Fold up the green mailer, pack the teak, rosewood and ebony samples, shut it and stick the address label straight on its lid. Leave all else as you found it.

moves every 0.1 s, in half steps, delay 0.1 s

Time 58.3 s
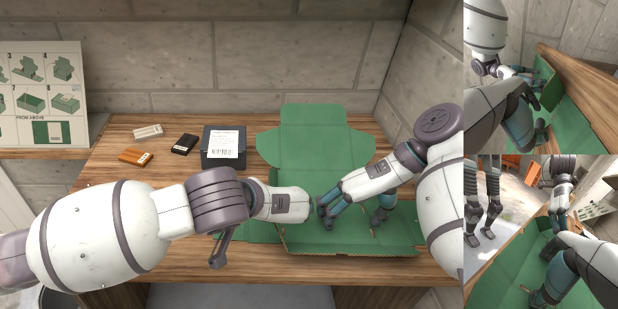C540 R562632353500600500400500501083t520507653i532610655m507610654e563584251 L521624358504573569400502504010t524463633i526420636m509446593e383595297

L468500509457502496500t500501500i500499500
L468504509458502494500t500504500i499496500
L467504512458502494500t500502500i500499500
L467504512457504496500t500505500i499496500
L468502513457504496500t500501500i500499500
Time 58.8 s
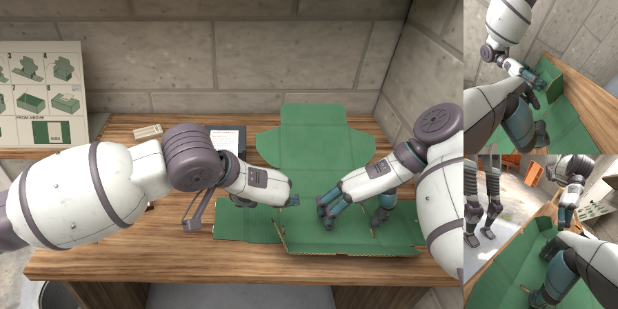C540 R562632353500600500400500501083t520507653i532610655m507610654e563584251 L512624358509592539400508505015t524467633i526417636m509446593e376587304

L467506512456502495500t500504500i499496500
L467510512458502494500t500501500i500499500
L461514513462502496500t500504500i500496500
L455524515467502497500t500503500
L439544515480502498500t500503500
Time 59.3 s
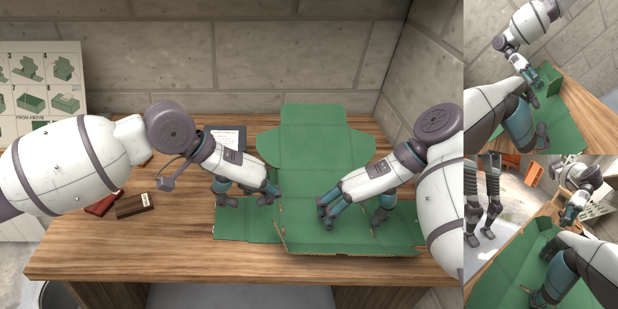C540 R562632353500600500400500501083t520507653i532610655m507610654e563584251 L503625358513599506401513504022t524471633i525412636m509446593e371584306

L430560514
L450546511
L482520505
hold
hold
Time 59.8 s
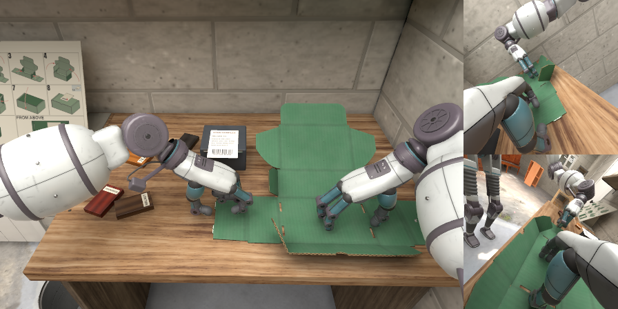C540 R562632353500600500400500501083t520507653i532610655m507610654e563584251 L491634360514599500401514504025t524473633i525411636m509446593e364585303

hold
hold
L503514501497498499500
L503524498
L504530495500498500500
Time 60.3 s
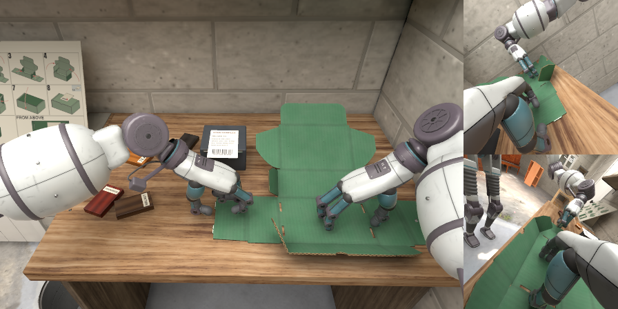C540 R562632353500600500400500501083t520507653i532610655m507610654e563584251 L491635359514599499401514503025t524473633i525411636m509446593e365586302

L505526497
L511518498
L517512501
L523510502
L523508502500500496500
